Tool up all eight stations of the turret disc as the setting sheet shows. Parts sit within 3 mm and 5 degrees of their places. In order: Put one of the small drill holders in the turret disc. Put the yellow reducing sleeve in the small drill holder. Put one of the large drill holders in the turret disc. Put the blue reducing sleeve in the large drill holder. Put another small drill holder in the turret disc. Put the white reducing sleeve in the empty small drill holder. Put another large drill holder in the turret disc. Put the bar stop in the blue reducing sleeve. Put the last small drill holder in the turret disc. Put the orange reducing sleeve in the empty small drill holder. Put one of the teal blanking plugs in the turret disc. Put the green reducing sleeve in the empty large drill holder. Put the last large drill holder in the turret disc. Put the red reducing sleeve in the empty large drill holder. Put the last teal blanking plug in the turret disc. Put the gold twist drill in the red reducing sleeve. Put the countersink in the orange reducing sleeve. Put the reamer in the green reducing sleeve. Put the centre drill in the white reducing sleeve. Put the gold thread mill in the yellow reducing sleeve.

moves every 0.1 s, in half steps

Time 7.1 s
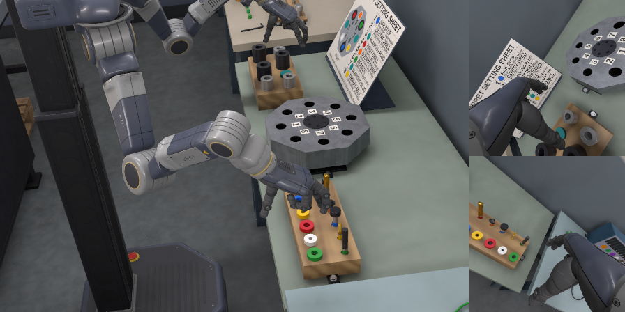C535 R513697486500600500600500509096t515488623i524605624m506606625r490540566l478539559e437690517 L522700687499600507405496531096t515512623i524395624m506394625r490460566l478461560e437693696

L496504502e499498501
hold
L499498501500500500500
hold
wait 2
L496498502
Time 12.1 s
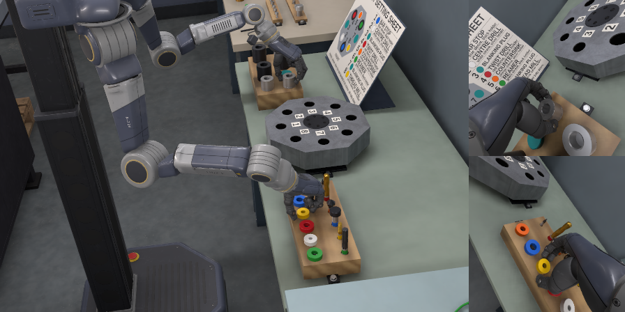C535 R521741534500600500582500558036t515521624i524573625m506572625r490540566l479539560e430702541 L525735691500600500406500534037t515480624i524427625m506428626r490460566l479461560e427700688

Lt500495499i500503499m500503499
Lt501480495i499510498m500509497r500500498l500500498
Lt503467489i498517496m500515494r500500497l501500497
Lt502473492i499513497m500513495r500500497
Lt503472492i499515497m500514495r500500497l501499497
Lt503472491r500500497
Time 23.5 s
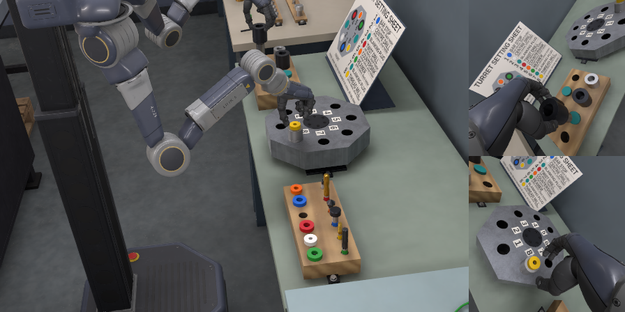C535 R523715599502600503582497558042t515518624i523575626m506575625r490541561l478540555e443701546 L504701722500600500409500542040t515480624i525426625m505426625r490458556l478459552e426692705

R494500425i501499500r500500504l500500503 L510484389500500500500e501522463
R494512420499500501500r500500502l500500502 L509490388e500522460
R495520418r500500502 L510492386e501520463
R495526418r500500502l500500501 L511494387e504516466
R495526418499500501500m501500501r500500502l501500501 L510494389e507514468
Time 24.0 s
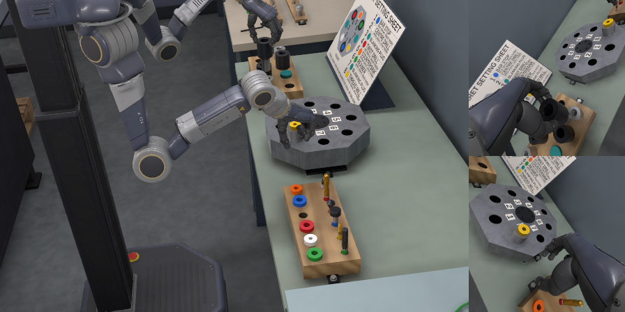C535 R522720577501600502582498558042t515518624i524575626m506575625r490541565l478540558e434703545 L507701691500600500409500542040t515480624i525426625m505426625r490458556l478459552e426698694

R496526419r500499501 L510494389e508510473
R495528421497500500500t500501500 L510494389e510508477
R495528421497500500500l500499501 L510494389e514506481
R494532422499500501500 L509494390e520502483
R494536425499500501500 L509494390e526498486
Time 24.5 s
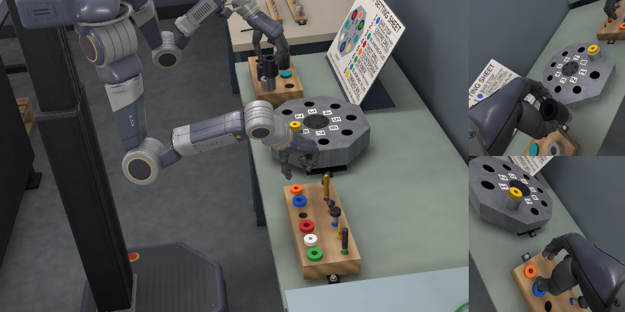C535 R521728556500600501582499558041t515519624i524575626m507575626r490540566l479539559e429703545 L510701660500600500409500542040t515480624i525426625m505426625r490458556l478459552e429699687

R496542432 L509494390e532496488
R496544451 L510496389e539492489
R497544470 L509498390e543490487
R498536487 L509506393e543490482
R497526497 L508514403e537492479
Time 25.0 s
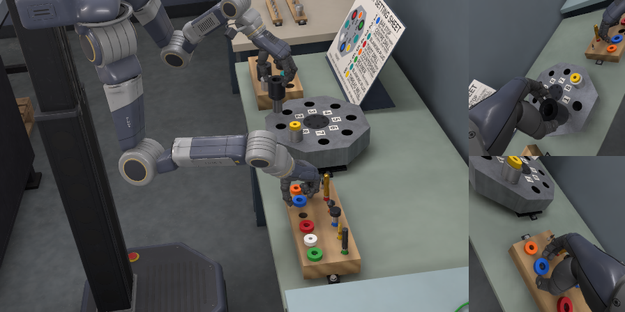C535 R520740546500600500582500558041t515519624i524575626m507575626r490540566l479539560e428704545 L513704630500600500409500542040t515480624i525426625m505426625r490458556l478459552e439697682

R497514500 L506522430e520496483
L502524459e505502488
L499514483e497504495
Le500502500
L497494503
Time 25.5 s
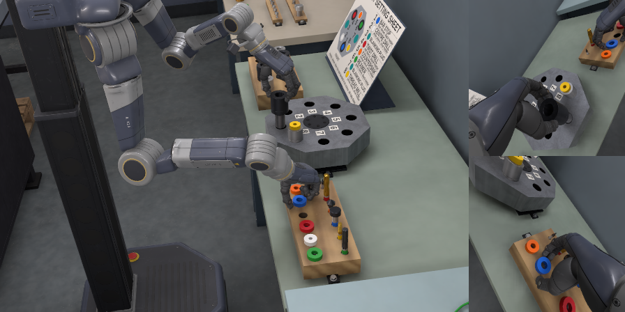C535 R520741546500600500582500558041t515519624i524575626m507575626r490540566l479539560e427704545 L513709622500600500409500542040t515480624i525426625m505426625r490458556l478459552e441698679

Li496521494m501519493r500499499l500499499
hold
Rm500500499
R497498503 L497492503
L498492506
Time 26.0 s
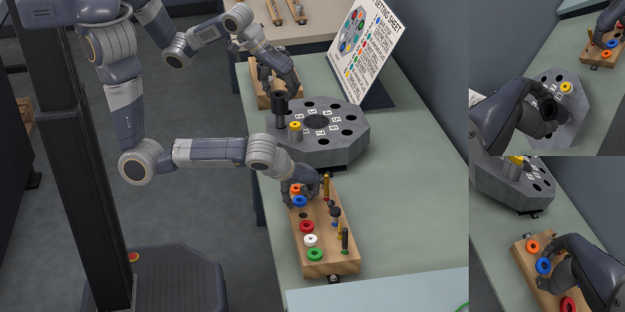C535 R520741546500600500582500558041t515519624i524575626m507575625r490540566l479539560e427704545 L514709622500600500409500542040t515481624i524426625m505426625r490457556l478458551e441698679

R497496503
Rm500500501
hold
hold
R499502499t500504501i500494500m500495500 L497510497
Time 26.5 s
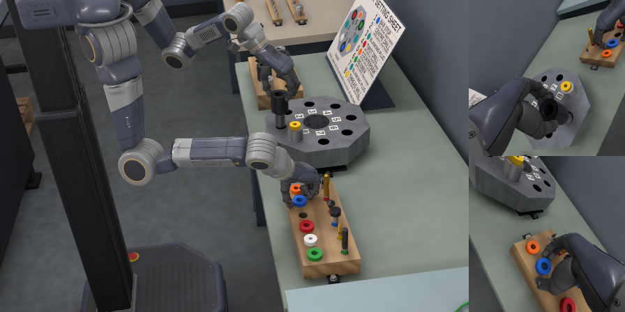C535 R520741546500600500582500558041t515519624i524574626m507575626r490540566l479539560e427704545 L514709622500600500409500542040t515481624i524426625m505426625r490457556l478458551e441698679

R499504499m500494500 L497530497
Rt500505500i500494500m500494500 L497546500
R497504500t500506500m500494500 L497550500
Rt500506500i500499500m500499500 L497542500
Rt500506499 L497526500
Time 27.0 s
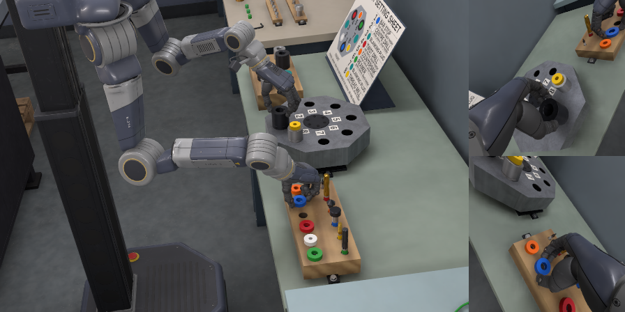C535 R520741546500600500582500558031t515523625i524569626m507569626r490540566l479539560e427704545 L514723622500600500409500542040t515481624i524426625m505426625r490457556l478458551e433701677

Rt500503499i500497499m500498499 L497508500
Rt501516496i499489498m499490497r500500499l500501499
Rt503530490i498482495m499483494r500500497l501500497
Rt505539484i497478493m499479491l501500497
Rt505539483m499481491r500500497l501501497
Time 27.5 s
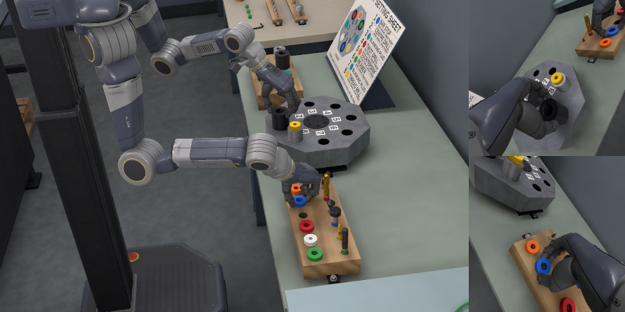C535 R520741546500600500582500558026t515526624i525567626m506566625r490540563l479539557e427704545 L514723622500600500409501542040t515481624i524426625m505426625r490457556l478458551e432701677

Rr500500497l501500497
R497500500r500500497l500500498 L497506500t502470491i497516497m501514496
R497484500r500500497l500500498 Lt500489498i499505499m501505499
R497464500 L497502500t500501500i500499500m500499500
R499438501t504538484i496478492r500501498l500501498 L497500500t500502500i500498500m500498500
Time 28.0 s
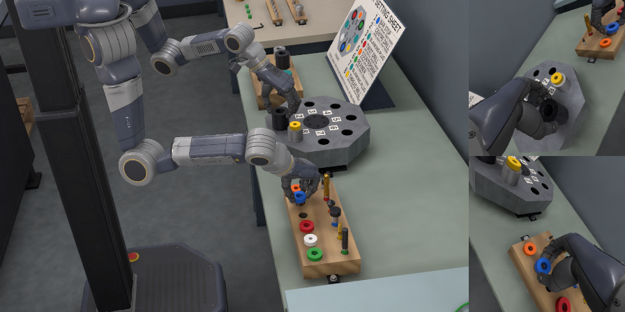C535 R520736546500600500582500558025t515527624i525567626m505566625r491540559l479540553e428704545 L514723622500600500409501542044t515483624i525424625m504424625r490457556l478458551e432701677

R498420506 L497496500t500502500i500497500m500497500
R495420530e516492479 L497476503t501503500i500496500m500496500
R492430557m501481492r499501498l500501499 L496456507t501506500i500494500m501494500r500502504l501502504
R489442579 L495452530t500504500i499497500m501497500r500501504l500501503
R489452591 L492462557500498500500t500501500i499500500m501500500r500502507l501502505
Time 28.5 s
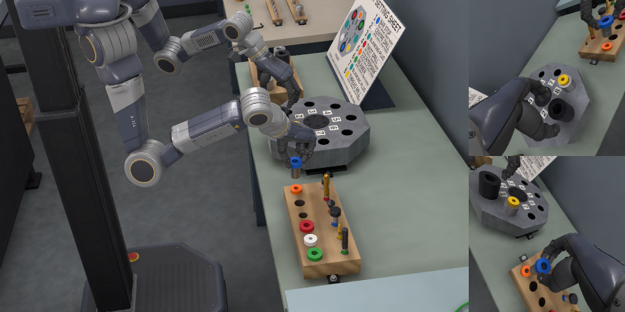C535 R519718559500600500582500558026t515526624i524567626m506566625r490541556l478541551e431702542 L513715626500600500409500542055t515488624i524419625m505418625r490459559l478459554e435700678

R488462599r500502499 L490480584m501501500l500501503e473506519
R488468601 L486496600500496500500r500500504l500500503
R488470601 L485506604500496500500r500500502l500500502
R488470599 L485512604500496500500r500500502
R488470599 L485516604501494501500t500499500l500500501
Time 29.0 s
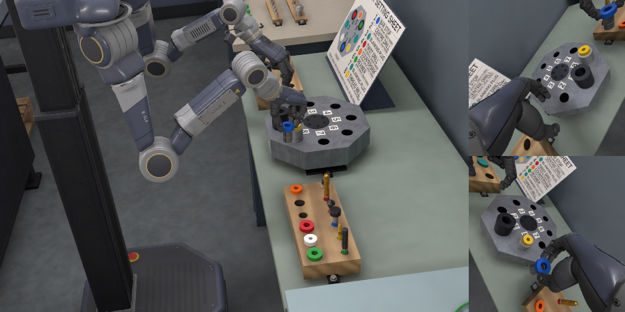C535 R517709587500600500582500558026t515526624i524567626m506566625r490543556l478541551e438702544 L510715654500600500408501538053t515488624i524420625m506419625r490460565l478460558e423703679

R488472599 L487516603501494501500r500500501l500500501
R488474599 L487518603500496500500
R489476600e560478513 L487522603500496500500
R488482599e561476519 L486528600l501500501
R489492591 L489536591501498501500
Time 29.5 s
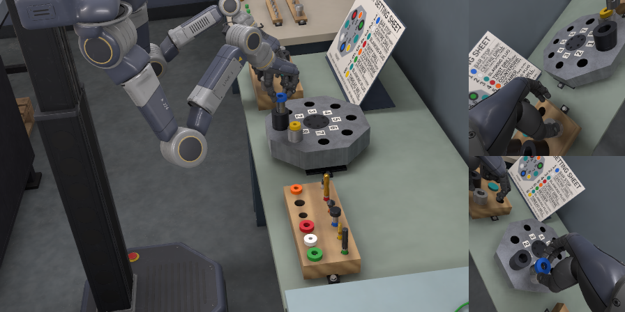C535 R514704615500600500582500558026t515526624i524567626m506566625r490543556l478541551e453697547 L507722682500600499406500535053t515487624i524420625m506419625r490460566l479460559e417704678

R490508566 L490546566
R494518537 L494552537501498499500
R497514513 L497546513
L497534500
L497520497
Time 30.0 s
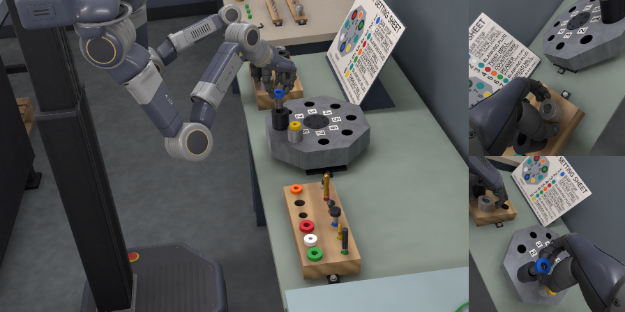C535 R513707622500600500582500558026t515526624i524567626m506566625r490543556l478541551e456696551 L506734689500600500406500534053t515487624i524420625m506419625r490460566l479460560e414705676

hold
hold
hold
hold
hold
L500498497
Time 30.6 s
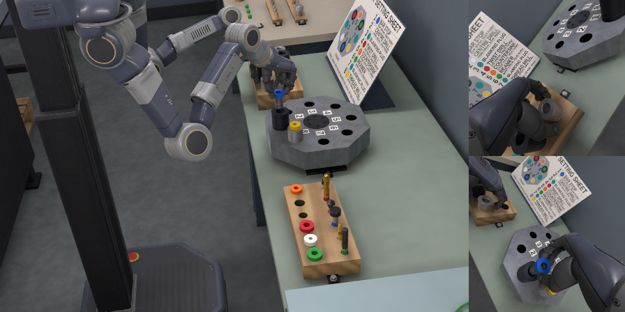C535 R513707622500600500582500558026t515526624i524567626m506566625r490543556l478541551e456696551 L506734689500600500406500534053t515487624i524420625m506419625r490460566l479460560e414705675

R497498497 L500498497
hold
hold
hold
R501506499 L497500497t500495500i500505500m500505500
R503512497
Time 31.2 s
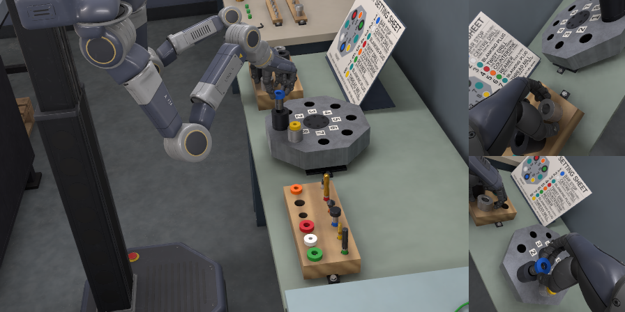C535 R514708622500600500582500558026t515526624i524567626m506566625r490543556l478541551e455696551 L506735689500600500406500534047t516485624i524422625m506422625r490460566l479460560e414705675

R503516497 Lt499495500i500505500m500505500
R501516499 Lt499496500i500505500m500505500
R499522499 Lt500496500i500504500m500505500
R497530497 Lt500496500i500505500m500505500
R497532497 Lt500501500i500499500m500505500
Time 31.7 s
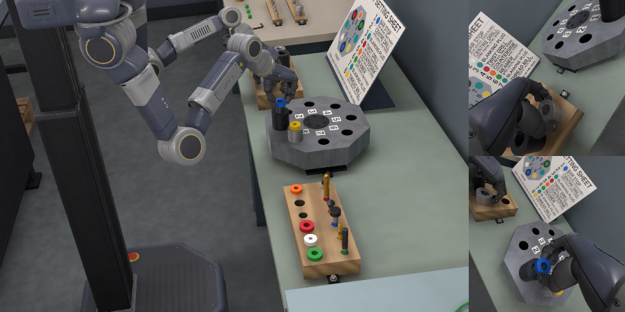C535 R514715622500600500582500558026t515526624i524567626m506566625r490543556l478541551e451698551 L507734689500600500406500534037t515480625i524428625m506428626r490460566l479460560e414705675

R499530499 Lt501487497i499506499m500506498r500500499l500500499
R499524499 Lt503472492i498513497m500512495r500500497l500500497
R497516500 L499498499t503469491i499514497m500513495
R499506499 Lt502473492i499513497m500512496r500500497l501500497
Lt502472491i498515496m499514495r500500497
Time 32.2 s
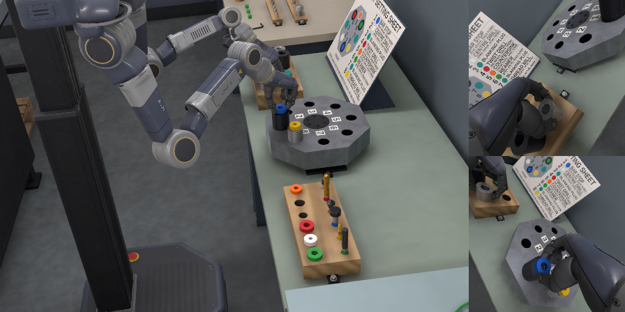C535 R514719622501600500582499558026t515526624i524567626m506566625r490543556l478541551e448700551 L506735689500600500406500534034t515478624i524429625m506429625r490460562l479460556e414705675

Lt502471491r500500497l500500498
Lt502470491m500515495r500500497l500500498
R497506497t503530489i497483494m500486494 Lt502469490i498516496m500515494r500500497l500500498
R497504497t501510498i499494499m500495499 L499486499m500516494l500499498
Rt500499500i500501500m500501500 L499470499t503468489i498517496r499499498l500499498
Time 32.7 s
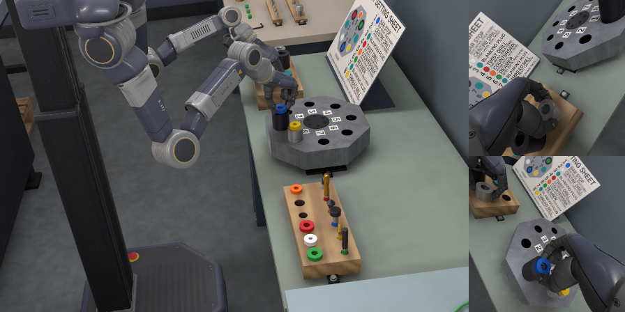C535 R514719622501600501582499558027t515525625i525567626m506566626r490543556l478541551e448700551 L506733689500600500406500534033t515477624i524429625m506429625r491460558l479460553e414705675

R499500499t500498500i500502500m500502500 L500448500500500500500t503466488i498518495m500517494
R497496497t500498500i500504500m500504500 L499428499t504462485i498520494m500519492r500499499l500499499
R496476496t500497500i500505500m500504500 L499418499r500499499l500499499e519488538
R496456489t500495500i499506500m500507500r500498504l500499502 L500420494e522486541
R501456463t500497500i499503500m500504500r500499504l500498505 L502430480r500498499e523488534
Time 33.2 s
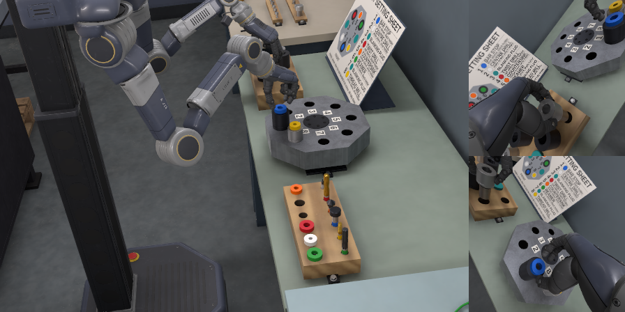C535 R514713620500600500582500558040t515519625i524574626m506574626r490542558l478541553e450698550 L507715688500600500406500534033t515477624i525429625m506429625r490458556l478458551e418703683

R504470432r500498507l500499504 L506444463e524492524
R505488406500502500500i500499500 L513458442e525494514
R507504392t500501500r500501503l501500502 L518468428e525494508
R509516390499502501500r500500502 L518478420e526494504
R507520392499502501500r500500502l500500502 L520486419e526496501
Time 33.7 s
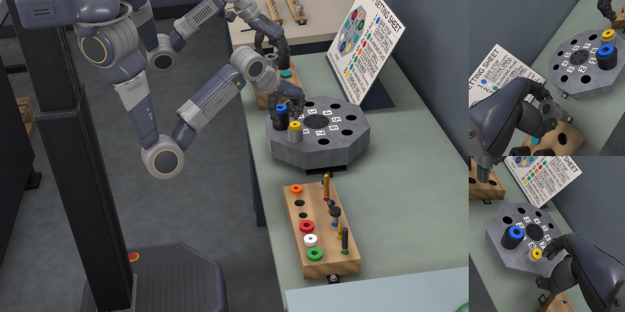C535 R517713593500600500583500556040t515520625i524574626m506574626r490541564l479540557e440701546 L511707671500600500406500534033t515477624i525429625m506429625r490457556l478458551e425701686

R507522392500502500500l500500502 L520490419e530494500
R509522393500504500500 L520492419e533492499
R508522395 L520494419e534492498
R506522393500502500500l500499501 L519498421e534492495
R507522392499504499500 L517506427e529494494
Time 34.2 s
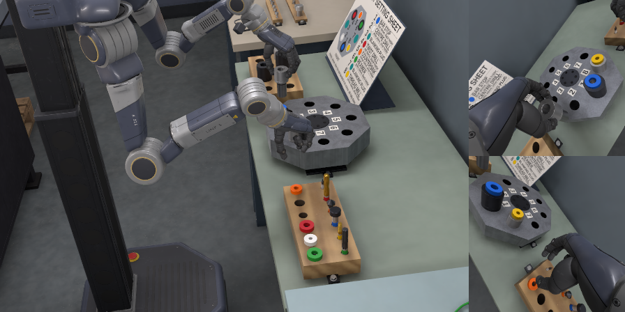C535 R519719564500600501584500554039t515520625i524574626m506574626r490541566l478539559e431703545 L517707649500600500406500534033t515477624i525429625m506429625r490457556l478458551e434699685

R507522392 L516514437e522496490
R508522395499504501500 L510520458e508500491
R508522395 L502520480e497504495
R508522395500502500500 L497512495
R508522395499502499500 L497502500
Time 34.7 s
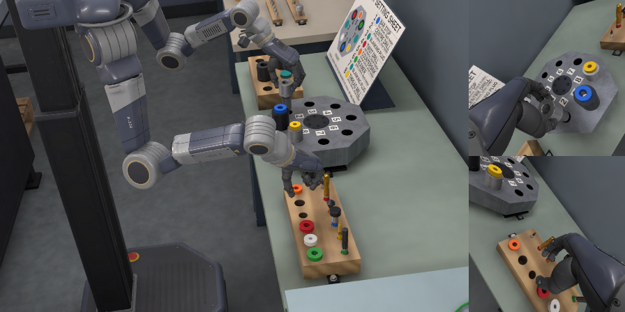C535 R521726534500600500586500552039t515520625i524574626m506574626r490541566l478539560e432702539 L519713641500600500406500534033t515477624i525429625m506429625r490457556l478458551e435699682

R508526397499504499500
R508532400e513482458
R506540412
R504548432
R501546463
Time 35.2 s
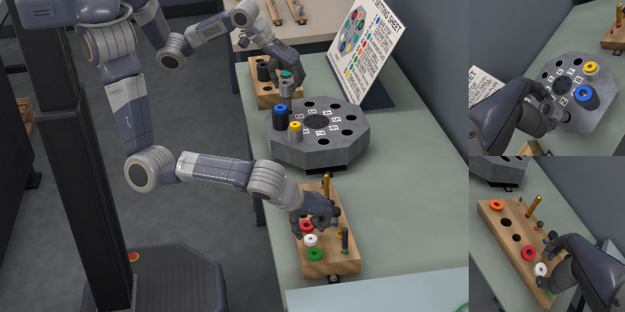C535 R523737511500600500586500551039t515520625i524574626m506574626r490541566l478539560e435697529 L519713641500600500406500534033t515477624i525429625m506429625r490457556l478458551e435699682

R499536489
R497520503
hold
hold
R497498500
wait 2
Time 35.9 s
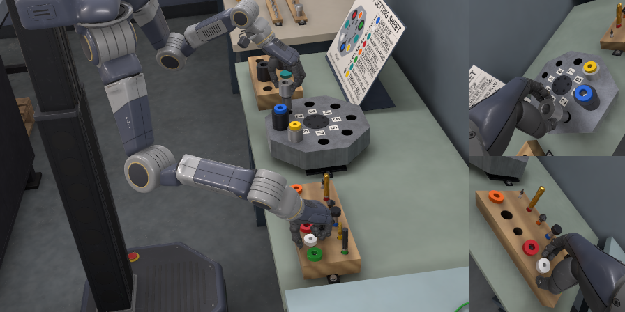C535 R523741510500600500586500551039t515520625i524574626m506574625r490541566l478539560e435698529 L519713641500600500406500534033t515477624i525429625m506429625r490457556l478458551e435699682

R497498503
L497494503
hold
hold
hold
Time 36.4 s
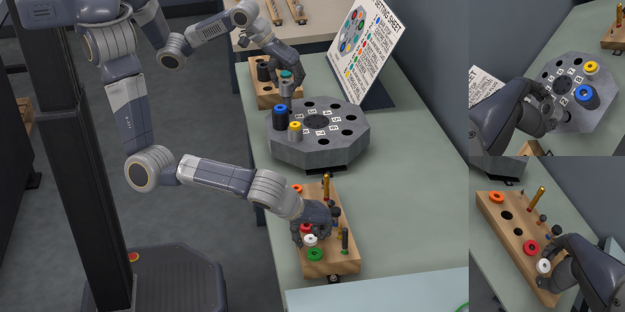C535 R523741510500600500586500550039t515520625i524574626m506574626r490541566l478539560e435698530 L519713641500600500406500534033t515477624i525429625m506429625r490457556l478458551e435699682

R499500501t500506500i500494500m500495500 L499508501
R499502501 L497520500
Rt500506500i500494500m500494500 L496532502
Rt500506500i500493500m500494500 L496538502
Ri500493500m500494500 L497546500
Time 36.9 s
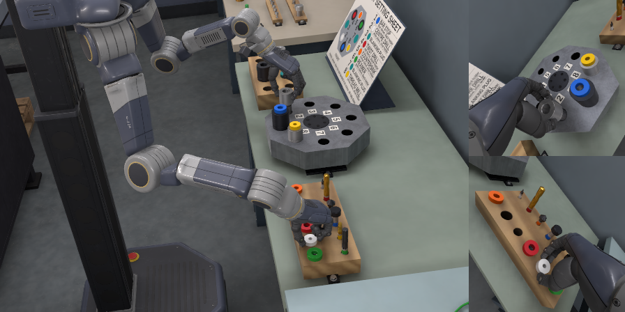C535 R524741511500600500586500550026t515526625i524567626m506566626r490541566l478539560e435698529 L519721641500600500406500534033t515477624i525429625m506429625r490457556l478458551e431701681

Rt500506500i500498500m500494500 L497546500
Rt501515495i498492497m500494497r500500499l501501499 L497536500
Rt503530489i497485495m499488494r500500497l501500497 L497522500
Rt505540482i497479492m499482491l501500497 L497510500i496521493
Rt505538482r500500497l501500497
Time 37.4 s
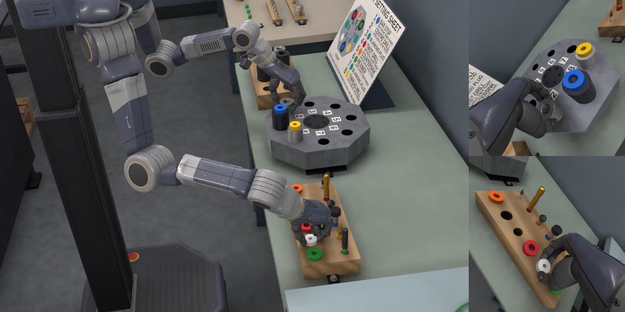C535 R524741511500600500586500550021t515529624i524565626m506565625r490541563l479539557e435698530 L519729641500600500406500534033t515477624i524429625m506429625r490457556l478458551e427702679

Ri497478492m500481491r500500497l501500497
Rt504537483
R499498501m499481491r500500497l500500498 L497504503t503471491i498516496m500514495
R497482503 Lt501490498i499505499m500505499
R497458503t505538482i495480492r500501497l500501498 L499502501t500501500i500499500m500499500
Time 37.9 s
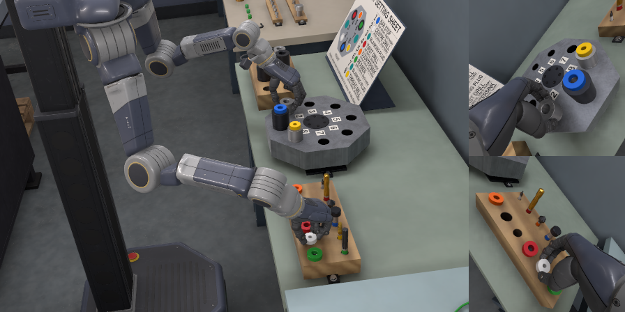C535 R524739511500600500586500551021t514529624i526564626m507565625r491540559l479539553e435698529 L519729641500600500406500534034t515478624i523429625m505429625r490457556l478458551e427702679

R497432503 L497500500t500502500i500498500m500498500
R498420511 L496494502t500502500i500497500m500497500
R497424543t506538482i496479492r499501499l500501499 L496480502t500503500i500496500m500496500
R496436574 L497464503t500510500i500490500m500489500r500502504l500502504
R493454595 L499454510t500508500i500493500m501492500r500501504l500501503
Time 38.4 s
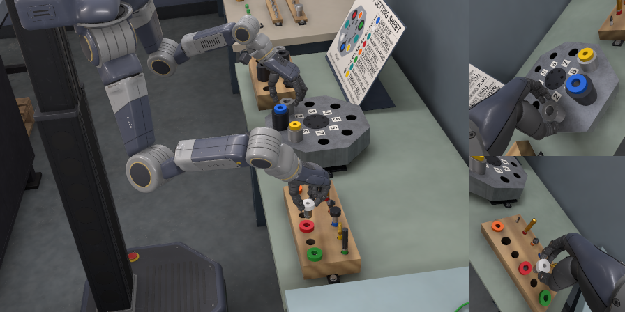C535 R523721522500600500586500550021t514529624i525564626m507565625r490542557l479541552e436698530 L519724641500600500406500534051t515486624i524420626m505420625r490458558l478460553e428702679

R492466605r500501499l500501499 L499452523t500504500m501496500r500502507l501502505
R493474608e493512526 L498458544l500500503
R494478609e494508522 L498468565r500501505l500500503
R494480609 L499480579r500500502l500500502
R493480608 L500490585r500500502e492496525
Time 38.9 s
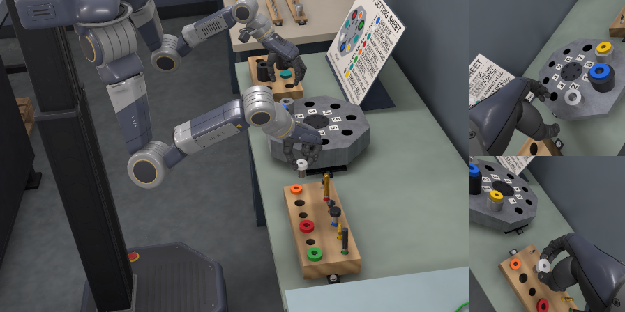C535 R522714552500600499586500550021t514529624i525564626m507565625r490543556l478542551e434701538 L520715657500600500406500534055t515488624i524418625m506418625r490460565l478460558e430700683

R493480608 L498496587l500500501
R494482609t507538482 L498500587l501500501
R494482609 L498502587
R493480608 L498502587
R493480608 L500504585
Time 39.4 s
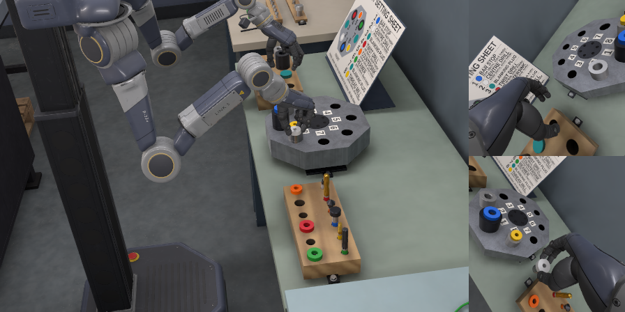C535 R521709582500600499586500551021t516529624i525564626m507565625r490543556l478542551e440701542 L520715681500600500406500534055t515488624i524418625m506418625r490460566l479460559e428699689

R493480608 L501504586
R494480607e553482509 L500502585
R494480607e559478515 L500502585
R494480607e561476527 L500504585
R493482608e560474537 L500504585
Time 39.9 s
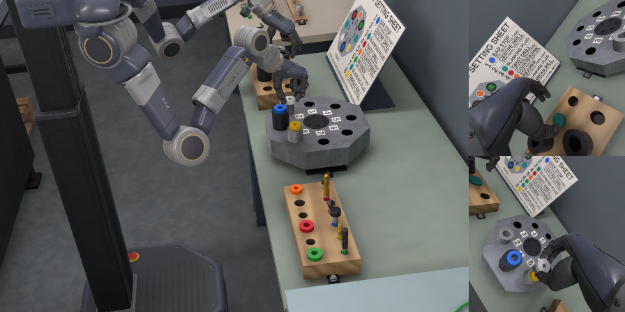C535 R520705612500600499586501551021t516529624i525565626m507565625r490543556l478542551e455696547 L521717705500600500406500534055t515488624i524418625m506418625r490460566l479460559e429696696

R493486608e557472545 L498508584
R492494605e550474549 L498514581
R493512598e536478550 L499522571
R493528587e521486545 L499528558
R494540556e503498527 L499536534
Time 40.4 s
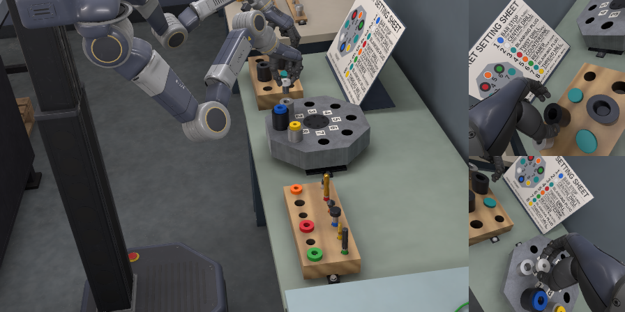C535 R519708640500600499586501551021t516529624i525565626m507565625r490543556l478542551e467689560 L521723725500600499406500534055t515488624i524418625m506418625r490460566l479460559e431691703

R497542524 L498540511
R497528503503500500500 L497536497
R498508496 L498526496
L497514497
hold
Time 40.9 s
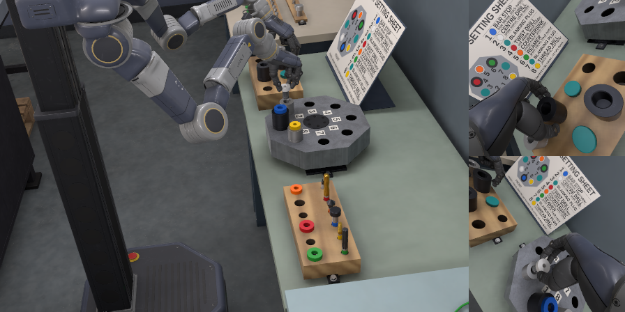C535 R519713641500600500586500550021t516529624i525565626m507565625r490543556l478542551e465690561 L521731725500600500406500534055t515488624i524418625m506418625r490460566l479460559e431692702

hold
hold
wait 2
R498498496 L498498496
R498498496 L500496494
R498498496
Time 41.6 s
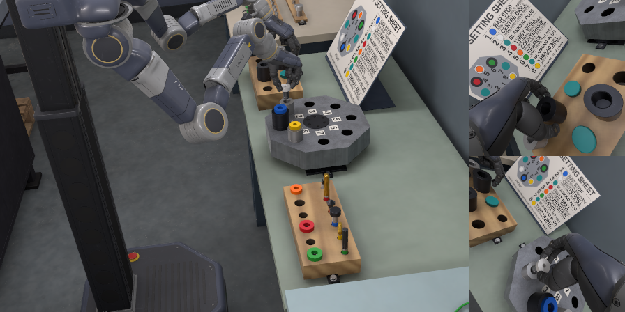C535 R519713641500600500586500551021t516529624i525565626m507565625r490543556l478542551e465690561 L521731725500600500406500534055t515488624i524418625m506418625r490460566l479460559e431692702

hold
hold
R500508497 L499500499t500497500i500503500m500504500
R500520497 Lt500495500i500505500m500505500
R500530497 Lt500495500i500505500m500505500
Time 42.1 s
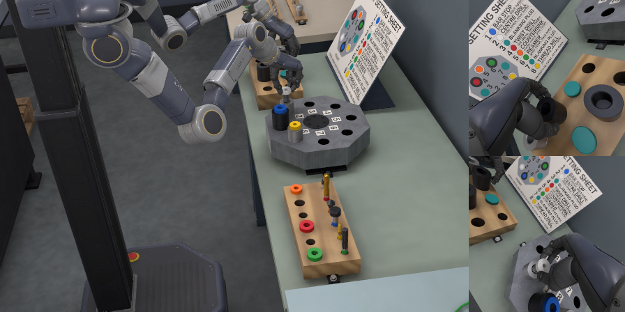C535 R519716641500600500586500551021t516529624i525565626m507565625r490543556l478542551e464691561 L521731725500600500406500534048t515485624i524422625m506422625r490460566l479460559e431692702

R500534497 Lt500496500i500505500m500505500
R498534496 Lt500496500i500505500m500505500
R497528497 Lt500494499i500503499m500503499
R499516499 Lt501478495i499510498m500509497r500500497l500500498
Lt503464489i498517496m499516494
